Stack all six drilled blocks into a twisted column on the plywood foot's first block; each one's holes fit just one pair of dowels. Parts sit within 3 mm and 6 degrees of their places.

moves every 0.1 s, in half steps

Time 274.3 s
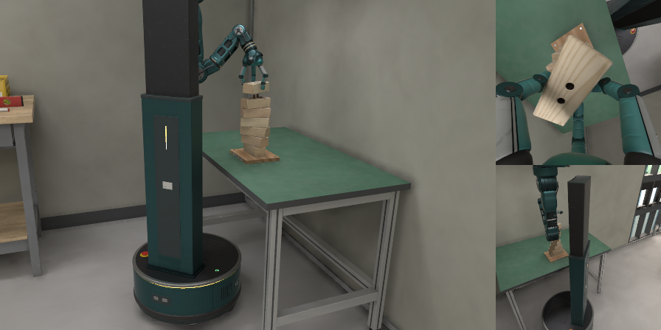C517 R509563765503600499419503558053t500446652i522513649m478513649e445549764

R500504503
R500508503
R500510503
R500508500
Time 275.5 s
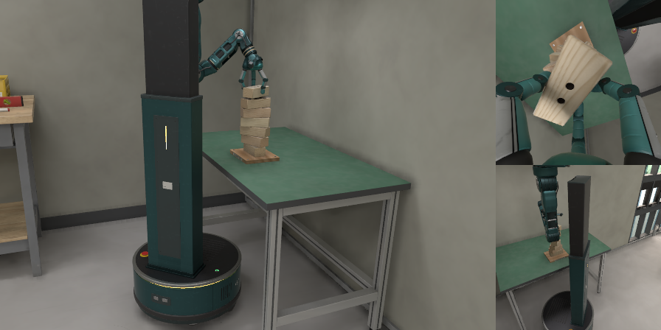C517 R509568766503600499419503558053t500446652i522513649m478513649e441549763

R500510500
R500510500500502500500
hold
R500502500
hold
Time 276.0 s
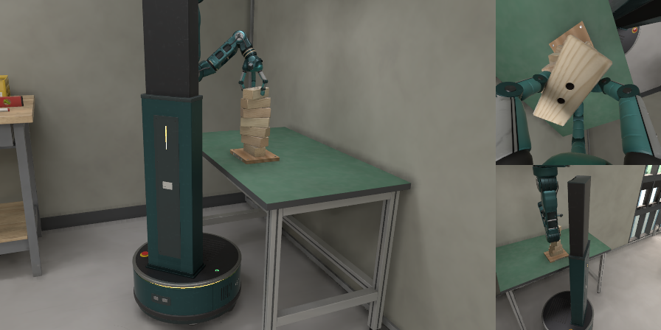C517 R509569766503600499419503559054t500445652i522513649m478513649e440549762

hold
Rt500519497i489494495m511494495
R500500500t500502500i499499500m501499500
Rt500499500i501500500m499500500
R502494499t500499500i502501500m498501500
R503476498t500499500i502501500m498501500
R510454493t500499500i502501500m498501500
R526436478t500493500i513507501m488507501
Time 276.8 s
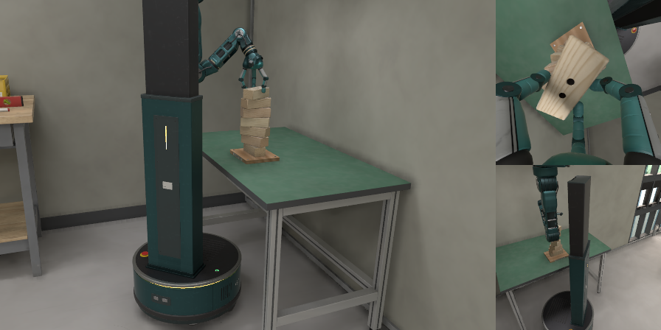C517 R509566766503600499419503559059t500443652i524514649m476514650e444549763

R545430459t500488500i527516502m473515502
R563438443t500485500i534520501m464521500
R572454436t500487500i523513501m474515500
R574470435t500494500i509505500m490506500
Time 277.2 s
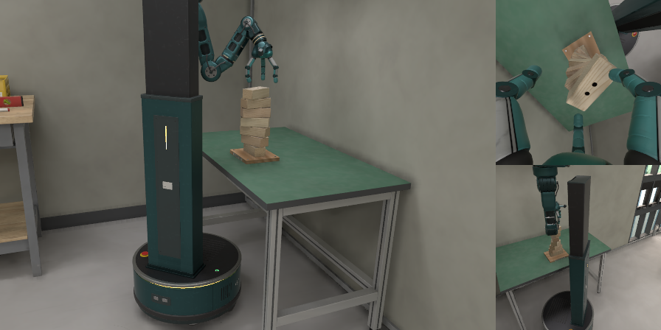C517 R521553755502600499419502559120t500427652i556533652m443533652e463547764

R568480437t500501500m500500501
R553488451t500504500
R535494467t500504500
R518498484t500504500
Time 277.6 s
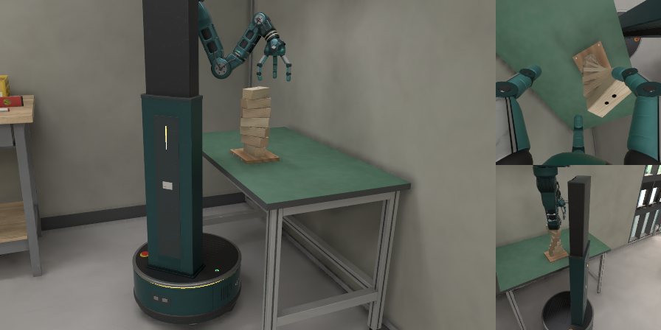C517 R532550745502600499419502559120t500429653i557533652m442533652e474543760

Rt500504500
Rt500505500
Rt500503500
hold
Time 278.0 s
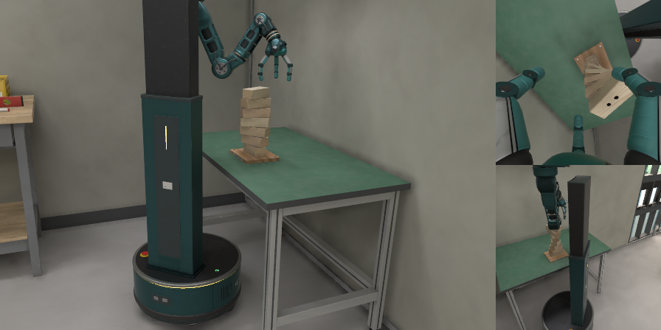C517 R533550744502600499419503559116t500434652i557533652m442533653e475543759

hold
hold
hold
R500500500
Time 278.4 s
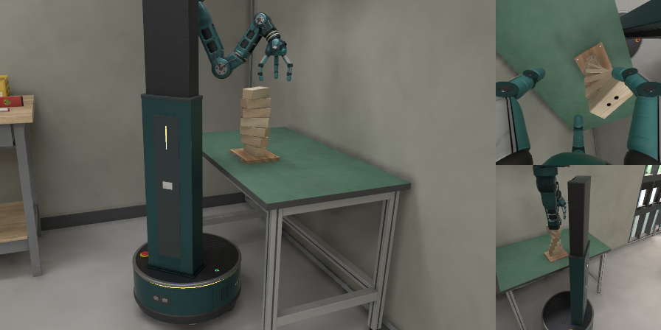C517 R533550744503600499419503559116t500434652i557533652m442533653e474543759

hold
hold
hold
hold
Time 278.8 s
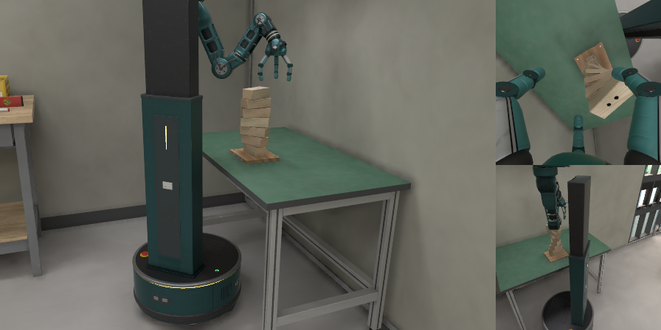C517 R533550744503600499419503559116t500434652i557533652m442533653e474543759

done
